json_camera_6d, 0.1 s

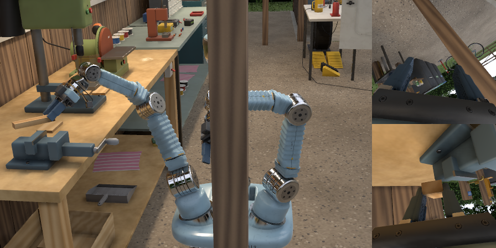R -511 -33 1857, -63 75 -22, 57 26 -78, 33. L 95 108 1685, -4 86 -50, 56 -40 -72, 76. Camera 1636, -4 -93 -35
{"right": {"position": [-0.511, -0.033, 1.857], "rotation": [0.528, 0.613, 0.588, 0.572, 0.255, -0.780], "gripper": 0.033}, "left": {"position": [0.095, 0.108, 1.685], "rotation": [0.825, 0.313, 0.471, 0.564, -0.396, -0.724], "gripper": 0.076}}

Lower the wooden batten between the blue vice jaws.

{"right": {"position": [-0.503, -0.027, 1.840], "rotation": [0.407, 0.582, 0.704, 0.786, 0.170, -0.595], "gripper": 0.000}, "left": {"position": [0.038, 0.099, 1.707], "rotation": [0.896, 0.385, 0.220, 0.413, -0.547, -0.728], "gripper": 0.076}}
